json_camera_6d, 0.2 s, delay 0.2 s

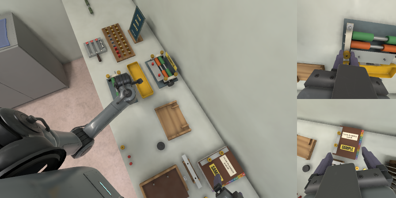R 338 372 607, 38 -10 92, 75 62 -24, 94. L -122 -10 885, 0 36 93, -32 -88 34, 22. Base. Head 42 69. Camera 902, 0 -36 -93
{"right": {"position": [0.338, 0.372, 0.607], "rotation": [0.543, -0.780, -0.311, 0.748, 0.617, -0.242], "gripper": 0.094}, "left": {"position": [-0.122, -0.010, 0.885], "rotation": [-0.949, 0.294, -0.115, -0.316, -0.884, 0.344], "gripper": 0.022}, "base": [0.000, 0.000, 0.000], "head": [0.725, 1.200]}

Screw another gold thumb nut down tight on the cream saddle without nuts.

{"right": {"position": [0.338, 0.373, 0.606], "rotation": [0.543, -0.780, -0.310, 0.748, 0.617, -0.242], "gripper": 0.094}, "left": {"position": [-0.122, -0.009, 0.887], "rotation": [-0.937, -0.326, 0.126, 0.350, -0.873, 0.339], "gripper": 0.000}, "base": [0.000, 0.000, 0.000], "head": [0.724, 1.200]}
